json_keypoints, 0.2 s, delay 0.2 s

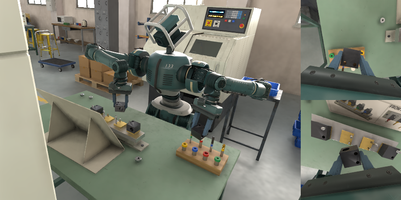R 406 -51 158, 0 0 -100, 50 -87 0, 50. L 396 385 183, 21 -7 -97, -30 -95 1, 50. Base. Camera 1121 612 631, -76 -51 -41, -57 82 6
{"right": {"points": [406.4, -51.1, 277.6, 389.0, -20.4, 157.7, 423.7, -80.9, 157.5]}, "left": {"points": [370.5, 393.4, 300.0, 385.4, 351.3, 183.2, 406.4, 418.0, 182.8]}, "base": [0.0, 0.0, 0.000]}

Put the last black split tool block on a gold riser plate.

{"right": {"points": [440.5, -111.7, 280.7, 440.1, -83.1, 160.7, 440.4, -140.8, 160.8]}, "left": {"points": [369.9, 393.2, 301.7, 386.7, 357.1, 184.9, 404.0, 412.1, 184.6]}, "base": [0.1, 0.0, 0.000]}
